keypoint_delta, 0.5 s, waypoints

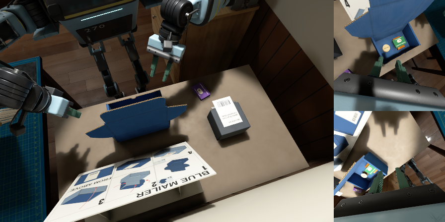R -307 547 233, 15 98 15, -95 10 28, 35. L -29 543 373, -27 85 -46, -92 -8 38, 35. Base. Camera 735, 0 92 40, 100 0 0

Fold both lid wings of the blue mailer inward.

R508491466521491482548490527 L609502425453484553415480505 B500500500
